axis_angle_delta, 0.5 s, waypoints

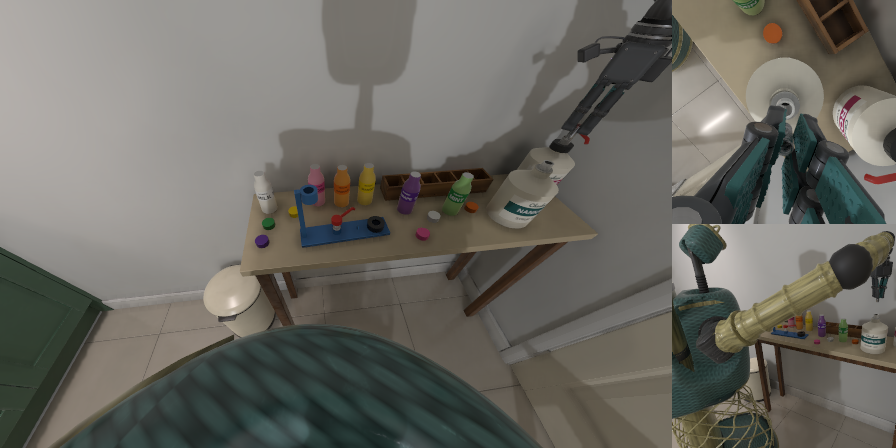R 844 -202 305, -1 0 -100, 97 -26 -1, 10. Base. Camera 118 38 537, 58 32 -75, 49 -87 0

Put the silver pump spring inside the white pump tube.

position: 0.0 -0.1 -5.7; rotation: 0.75 -0.66 -0.01 0.1; gripper: 0.7
base: 0.0 0.0 0.0
